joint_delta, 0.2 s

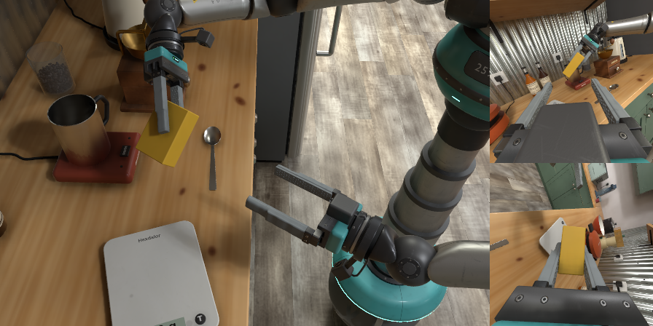R joints 41 59 -22 70 -62 70 -127, 525 -313 191, 53 74 -42, 61 2 79, 35. L joints 76 31 -102 86 -142 -27 -154, 488 -112 187, 25 -97 2, -95 -25 -20, 80. Torso joints 323. Camera 792 160 732, -44 -47 -77, -73 68 0

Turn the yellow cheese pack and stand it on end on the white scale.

R499503500506498496504495
